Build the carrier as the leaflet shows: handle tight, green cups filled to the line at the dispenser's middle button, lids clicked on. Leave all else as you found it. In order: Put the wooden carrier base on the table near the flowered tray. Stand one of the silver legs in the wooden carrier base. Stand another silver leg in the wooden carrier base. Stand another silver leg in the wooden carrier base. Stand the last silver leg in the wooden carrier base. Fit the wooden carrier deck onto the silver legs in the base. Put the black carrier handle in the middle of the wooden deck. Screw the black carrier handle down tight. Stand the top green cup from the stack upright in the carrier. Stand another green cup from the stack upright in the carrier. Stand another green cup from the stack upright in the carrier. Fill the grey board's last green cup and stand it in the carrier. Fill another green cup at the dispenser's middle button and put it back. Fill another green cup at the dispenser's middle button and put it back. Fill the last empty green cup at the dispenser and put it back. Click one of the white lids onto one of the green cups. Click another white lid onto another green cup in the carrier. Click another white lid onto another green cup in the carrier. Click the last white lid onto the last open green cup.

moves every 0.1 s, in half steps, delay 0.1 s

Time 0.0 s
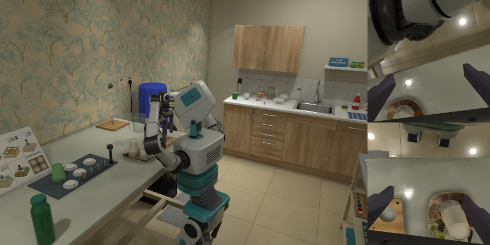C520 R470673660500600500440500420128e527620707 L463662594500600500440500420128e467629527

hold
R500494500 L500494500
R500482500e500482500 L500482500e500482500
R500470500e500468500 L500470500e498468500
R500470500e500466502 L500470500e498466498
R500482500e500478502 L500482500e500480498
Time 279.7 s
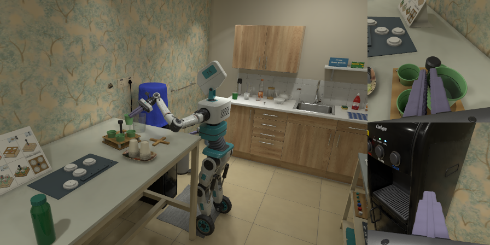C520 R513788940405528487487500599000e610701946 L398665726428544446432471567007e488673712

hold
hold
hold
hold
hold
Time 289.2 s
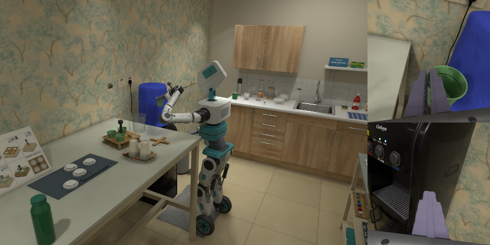C520 R513788940405528487487500599000e610701946 L443655830425544549538468587006e466668739

L559514612500510498500e483446594
L561514613500510500500e491444592
L561516611500510500500e500446591
L560526608500510500500e505460594
L560534604502510500500e506480599
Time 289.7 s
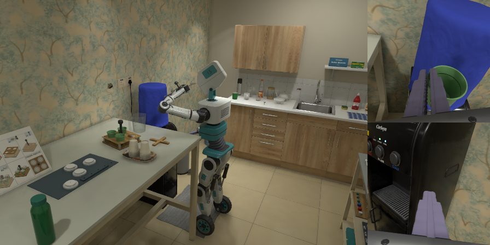C520 R513788940405528487487500599000e610701946 L459659861429545555544468584006e461655767

L559548598502512500500
L557564588500510498500
L554584573500510498500
L552596558500510500500
L547606543502508500500
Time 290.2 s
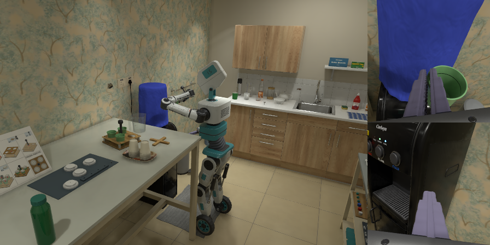C520 R513788940405528487487500599000e610701946 L475677885434545561551468579006e463656793

L543612534500508500500
L539614530500508500500
L540616526500508500500
L540618524500508498500
L538616525500506498500
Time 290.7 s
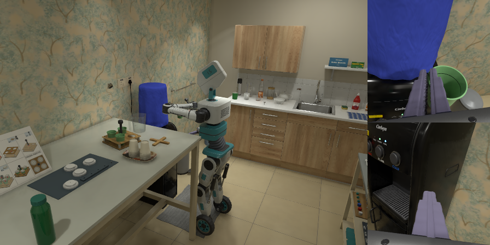C520 R513788940405528487487500599000e610701946 L487708893438544565557468575006e466671806

L538616525500506500500
L536618523498506500500
L531620518498506500500
L526620515
L515622507500500498500
